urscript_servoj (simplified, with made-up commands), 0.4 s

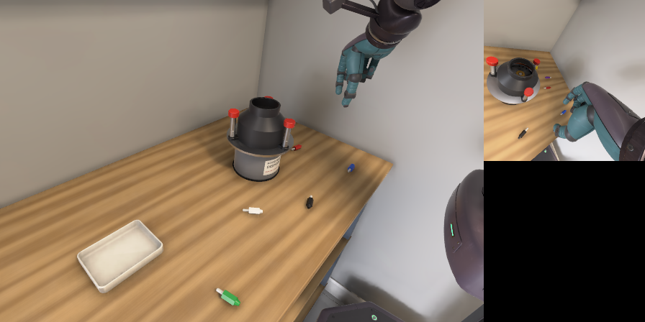R joints -35 -3 -21 119 -44 60 96, 419 -22 291, 0 0 -100, 49 -87 1, 30, tips 15 16 124, 15 78 125, 7 43 74, -10 40 66, -21 39 59. Torso joints 709. Base. Camera 307 546 483, 42 -70 -58, -82 -56 8
servoj([-0.6139, -0.0481, -0.3665, 2.0792, -0.7596, 1.0504, 1.6732])
rq_move(175)
set_thumb([0.015, 0.016, 0.124])
set_index([0.015, 0.078, 0.125])
set_middle([0.007, 0.043, 0.074])
set_ring([-0.010, 0.040, 0.066])
set_little([-0.021, 0.039, 0.059])
set_torso([0.709])
set_base([0.000, 0.000, 0.0000])

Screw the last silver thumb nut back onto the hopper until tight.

servoj([-0.6133, -0.1004, -0.3635, 2.1191, -0.7788, 1.0120, 1.6079])
set_thumb([0.015, 0.015, 0.124])
set_index([0.015, 0.079, 0.125])
set_ring([-0.010, 0.040, 0.065])
set_little([-0.021, 0.039, 0.060])
set_base([0.000, 0.000, 0.0001])
